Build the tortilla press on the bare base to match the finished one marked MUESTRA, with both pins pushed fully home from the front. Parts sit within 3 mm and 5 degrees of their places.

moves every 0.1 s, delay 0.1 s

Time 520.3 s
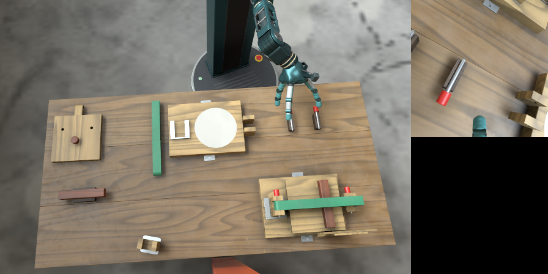C572 R575768364515566426401505485148t500416653i573542653m427542653e545739470

hold
B500500498
B500500492
B500500483
B500500474
R499500500 B500500466
B500500459
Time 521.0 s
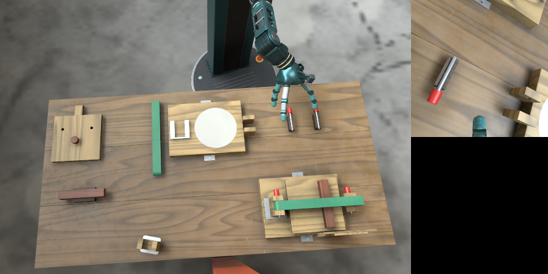C572 R568768363511566426401505490148t500416653i573542653m427542653e544739469

B500500452
B500500444
R499500500 B500500438
B500500433
B500500428
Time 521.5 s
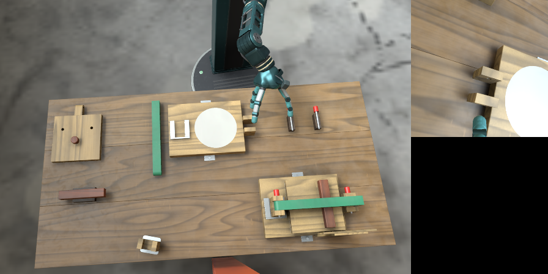C572 R543768359496566425401505509148t500416653i573542653m427542653e540739468

B500500423
B500500419
B500500417
B500500415
R499500500 B500500414
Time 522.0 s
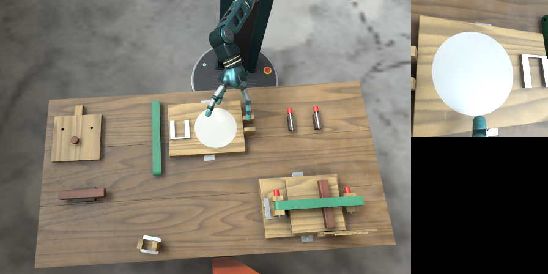C572 R510768362477566428406505535148t500416653i573542653m427542653e536739468

B500500413
B500500414
B500500416
B500500418
B500500420
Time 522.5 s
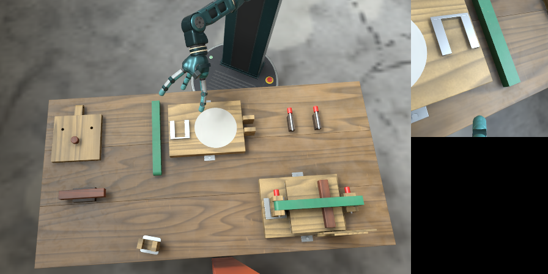C572 R470768378454566440423505564148t500416653i573542653m427542653e529739470

B500500425
B500500430
B500500436
R501500499 B500500442
B500500448
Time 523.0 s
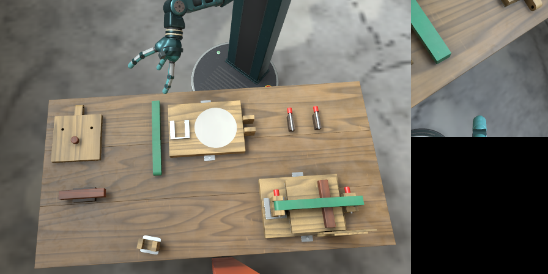C572 R444768399441566454442505582148t500416653i573542653m427542653e525739473

B500500455
B500500463
B500500471
B500500479
R501500499 B500500487
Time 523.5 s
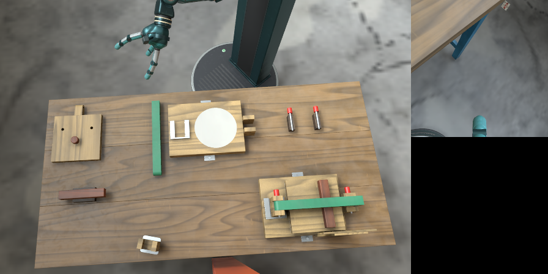C572 R433768413435566463454505589148t500416653i573542653m427542653e524739474

B501500495
B507500500
B517500501
B529500501
B539500500
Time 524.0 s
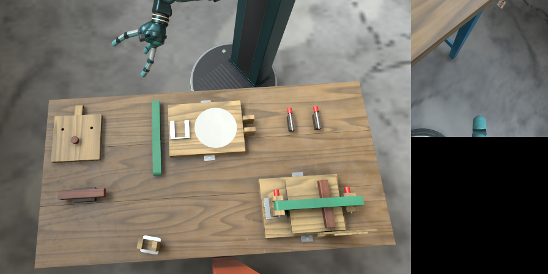C572 R430768412434566464456505590148t500416653i573542653m427542653e519739470

R496502497 B549500500
B557500500
B563500501
B566500500
B569500500
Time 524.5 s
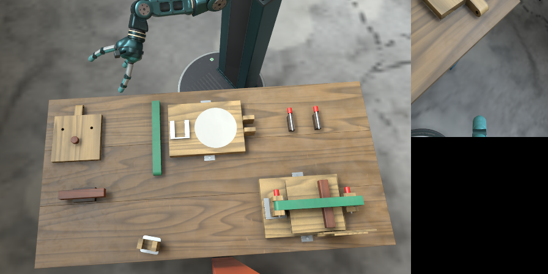C572 R407768394434566464456505590148t500416653i573542653m427542653e496739451

B569500500
B568500500
B564500500
B560500500
B552500500
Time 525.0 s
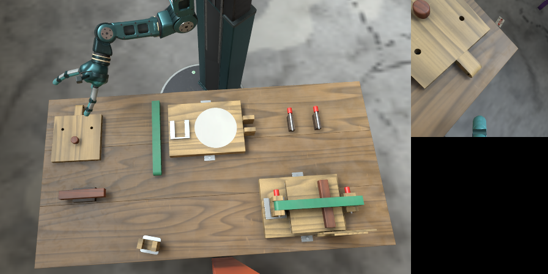C572 R382768373434566464456505590148t500416653i573542653m427542653e474739433

B544500500
B534500500
B524500500
B512500500
B503500503
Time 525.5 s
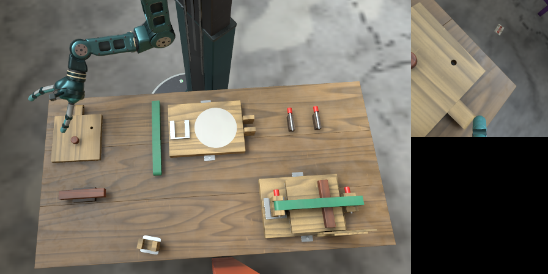C572 R365769360434566464456505590148t500416653i573542653m427542653e457739420

B499500511
B500500523
R501500500 B500500535
R499501498 B500500545
B500500555
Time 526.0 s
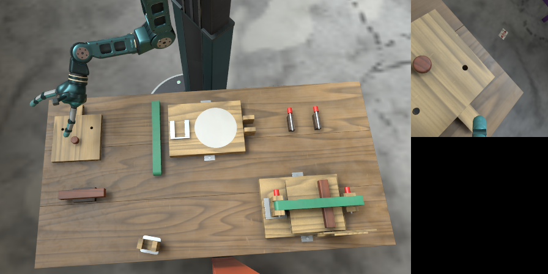C572 R371768352437566459449505586148t500416653i573542653m427542653e458739418

R501500499 B500500563
B500500570
B500500575
B500500579
R500500499 B500500582
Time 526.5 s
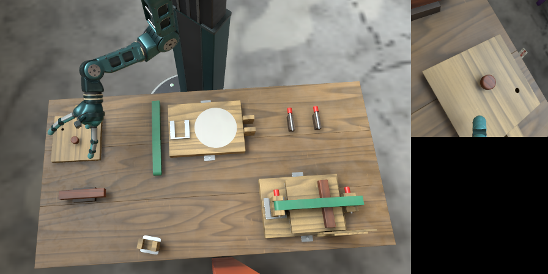C572 R393768330449566445430505571148t500416653i573542653m427542653e462739416

B500500582
B500500581
B500500578
B500500573
B500500567
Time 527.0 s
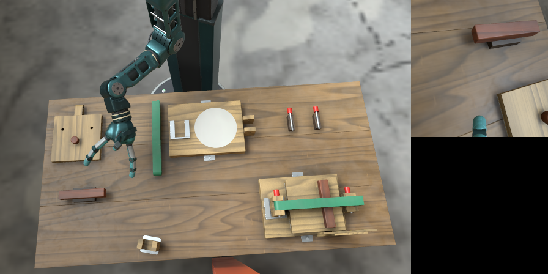C572 R426768312467566433412505548148t500416653i573542653m427542653e467739414

B500500559
R499500500 B500500550
B500500540
R499500500 B500500530
B500500518
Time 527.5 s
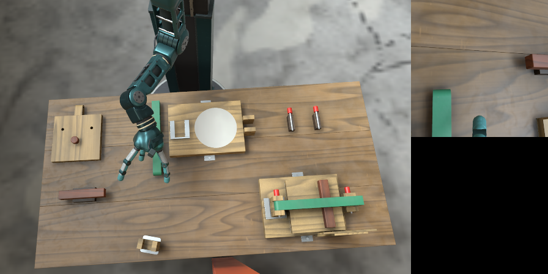C572 R449768306480566427405505530148t500416653i573542653m427542653e470739413

R499500500 B500500507
hold
R499500500
hold
hold
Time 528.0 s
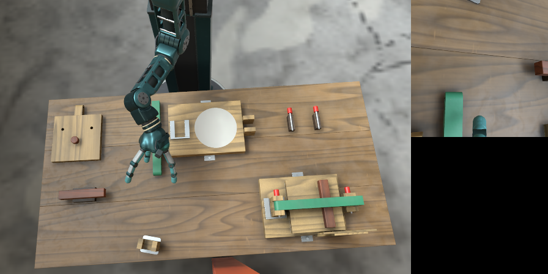C572 R452768305482566427404505528148t500416653i573542653m427542653e470739413

R499500500
R490503502503501499500t500506500i495497500m505497500
R478506505506503497500t500512500i490494500m510494500
R462509509510505495500t500511500i490494500m510494500
R451512512514507494500t500509500i491495500m509495500
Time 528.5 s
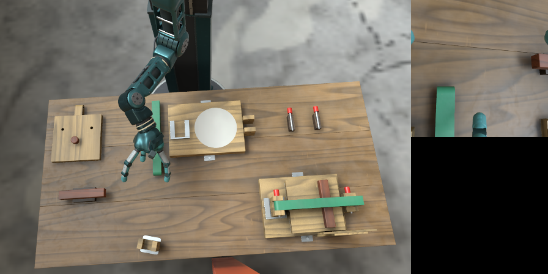C572 R443771307482572433406506532130t500427653i563537653m437537653e468739409

R444513514516507493500t500506500i491495500m509495500
R443512517517507493500t500505500i491495500m509495500
R442510519517507493500t500505500i491495500m509495500
R443509521517507492500t500507500i491495500m509495500
R444507523517508492500t500508500i490494500m510494500
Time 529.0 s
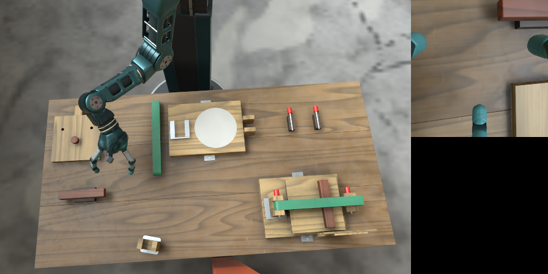C572 R416777315485589456410507544106t500435653i552530653m448530653e456737397

R444505525517508492500t500508500i490494500m510494500
R445503527517508492500t500508500i490494500m510494500
R446501529516508492500t500508500i490494500m510494500
R449498529515508493500t500508500i489494500m511494500
R454497529514507494500t500509500i489494500m511494500
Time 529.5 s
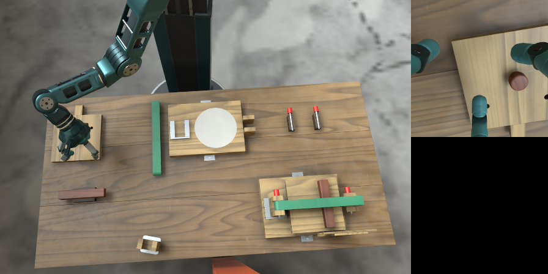C572 R385779331496599488419504559071t500449653i535520653m465520653e428724385

R465497523511506496500t500512500i495497500m505497500
R478497516507504498500t500512500i495497500m505497500
R489498508t500513500
R497499503501501500500t500504499i492496498m507496498
Rt500514495i480488491m520488491
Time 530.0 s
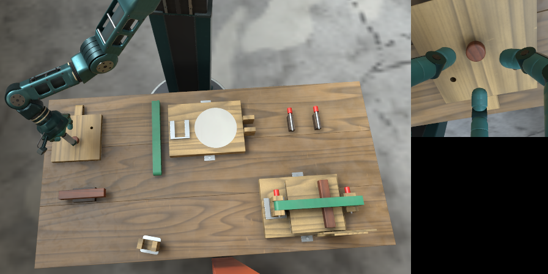C572 R374778339500600500423500564046t500466653i526515653m474515653e418716383

Rt500502499i499499499m501499499
Rt500509498i493496497m507496497
Rt500497502i510506504m490506504
R500500499
Rt500496502
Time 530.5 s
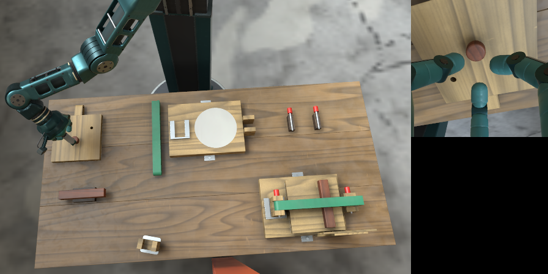C572 R374778339500600500424500564033t500472651i520512650m479512650e418716383

R500500499
hold
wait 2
R503499501500501500500
R505498502
R505499502500501500500
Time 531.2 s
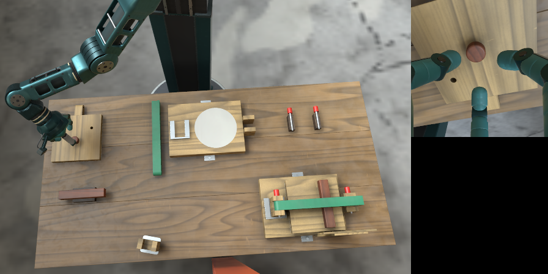C572 R375778339500600500424500565043t500470653i526515652m474515652e419717383

hold
R500500500
hold
R499502500
R500512500
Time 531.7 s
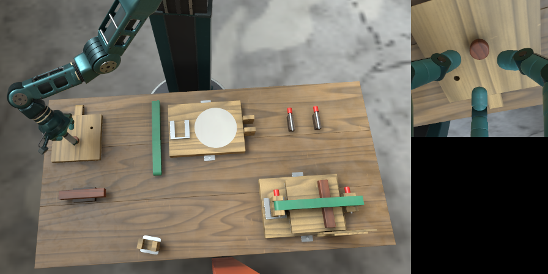C572 R375778339500600500424500565043t500470653i526515652m474515652e419717383

R500523500
R500529500
R499529499
R499525499
R500518500
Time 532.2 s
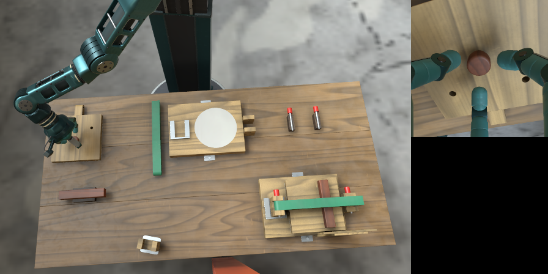C572 R375790339500600500424500565043t500470653i526515652m474515652e416714382

R500509500
R501503501500501500500
hold
hold
R500502500t500503500i498499500m501499500
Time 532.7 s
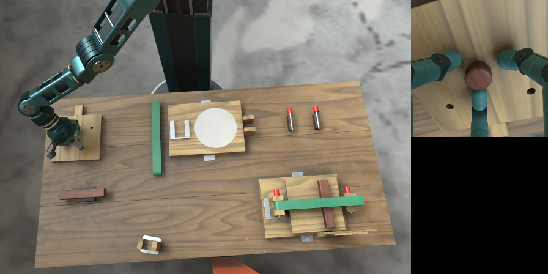C572 R375793339500600500425500566043t500470652i526515652m474515652e416713381

Rt500505500i496498500m503498500
hold
Rt500505500i496498500m503498500
Rt500505500i497498500m503498500
Rt500505500i497498501m503498501
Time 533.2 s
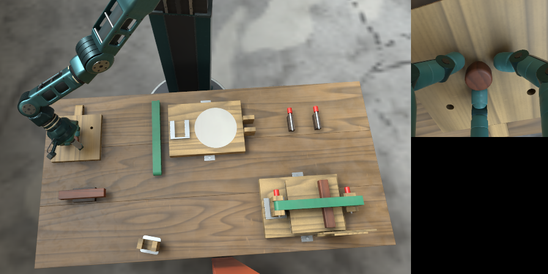C572 R375793339500600500425500566033t500475653i521512652m478513652e415713381

Rt500505500i496498501m503498501
Rt500505500i496498500m504498500
Rt500505500i495497500m502499500
Rt500500499i495497500m500500499
Ri495497500
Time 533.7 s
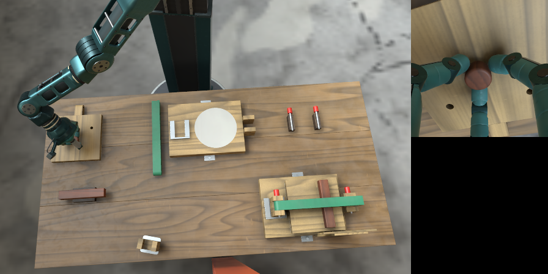C572 R375793339500600500425500566025t500479653i516509653m480512653e415713381

Rt500514493i485491491m517490491
Rt500528486i472484479m532481479
Rt500536477i463479465m541476466
Ri464479466
Rt500534478i464479467
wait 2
R502490502
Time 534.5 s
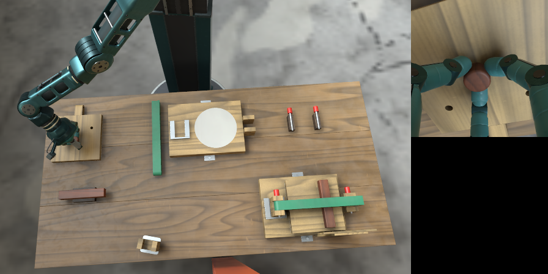C572 R374793339500600500425500566020t500482651i513507651m481511651e415713381

R502479501
R500467499500498501500
R501462496500495501500
R505469487500484503500i465480468m540475466
R509481477500473504500
